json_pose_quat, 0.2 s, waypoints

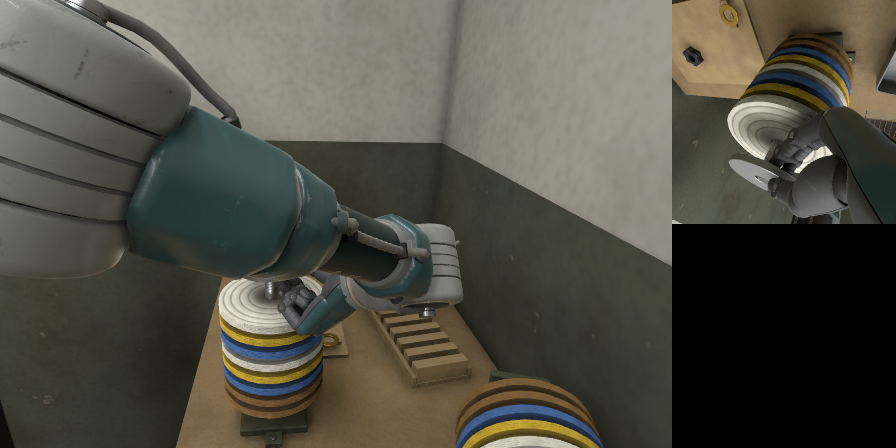R 345 -247 257, -32 95 9, -3 8 -100, 3, tips 15 38 124, 24 56 125, 7 55 125, -10 43 56, -22 42 51. Base. Camera 135 -717 527, 48 80 -36, 86 -50 4
{"arm": {"position": [0.345, -0.247, 0.257], "rotation": [0.727, -0.667, -0.108, 0.119], "gripper": 0.003, "thumb": [0.015, 0.038, 0.124], "index": [0.024, 0.056, 0.125], "middle": [0.007, 0.055, 0.125], "ring": [-0.010, 0.043, 0.056], "little": [-0.022, 0.042, 0.051]}, "base": [0.000, 0.000, 0.000]}

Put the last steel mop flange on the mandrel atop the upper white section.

{"arm": {"position": [0.345, -0.247, 0.256], "rotation": [0.728, -0.666, -0.107, 0.119], "gripper": 0.000, "thumb": [0.017, 0.062, 0.114], "index": [0.021, 0.044, 0.120], "middle": [0.005, 0.044, 0.119], "ring": [-0.010, 0.044, 0.056], "little": [-0.021, 0.042, 0.051]}}
